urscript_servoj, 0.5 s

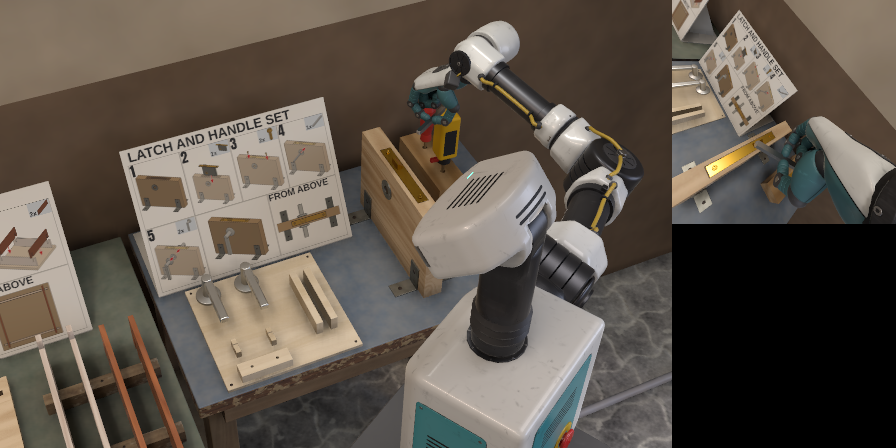R joints 18 74 81 79 -71 -8, 443 -611 302, -6 6 -100, 100 0 -6, 0, tips 18 35 106, 19 55 108, 7 45 63, -10 42 56, -22 41 51. Torso joints 401. Base. Camera -276 672 1498, 42 -57 -71, -81 -59 0
servoj([0.3059, 1.2900, 1.4199, 1.3836, -1.2444, -0.1323])
rq_move(255)
set_thumb([0.018, 0.035, 0.106])
set_index([0.019, 0.055, 0.108])
set_middle([0.007, 0.045, 0.063])
set_ring([-0.010, 0.042, 0.056])
set_little([-0.022, 0.041, 0.051])
set_torso([0.401])
set_base([0.000, 0.000, 0.0000])

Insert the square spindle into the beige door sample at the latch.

servoj([0.1552, 1.1834, 1.3604, 1.0998, -1.0179, 0.1441])
set_thumb([0.018, 0.040, 0.103])
set_index([0.020, 0.050, 0.105])
set_ring([-0.011, 0.043, 0.056])
set_little([-0.021, 0.041, 0.051])
set_base([0.000, 0.000, 0.0001])
